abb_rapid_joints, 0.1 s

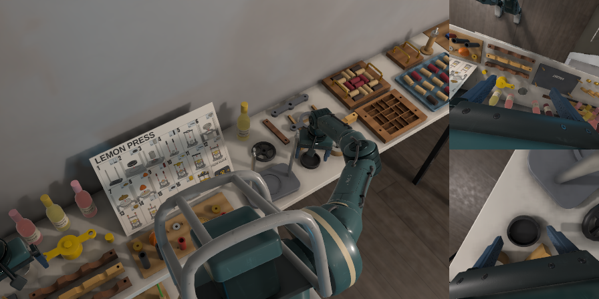R joints 64 61 -97 46 103 -60 22, 442 -590 33, 0 0 -100, 65 76 0, 90. L joints 118 74 -107 111 100 -96 41, 399 359 336, 1 -1 -100, -9 100 -1, 110. Torso joints 488. Base. Camera -151 142 1321, 50 -31 -81, -54 -84 -1
T_ROB_R: MoveAbsJ [64.1,61.2,-97.4,46.0,102.7,-59.8,22.4], vmax, fine, tool0;
T_ROB_R: g_MoveTo 90.0;
T_ROB_L: MoveAbsJ [117.6,73.8,-106.7,110.7,100.4,-95.8,41.3], vmax, fine, tool0;
T_ROB_L: g_MoveTo 110.0;
Set_torso [488.0];
Set_base [0.0,0.0,0.0];

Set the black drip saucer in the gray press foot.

T_ROB_R: MoveAbsJ [62.0,59.2,-96.7,42.8,103.7,-58.7,20.9], vmax, fine, tool0;
Set_base [-0.1,-0.1,0.0];
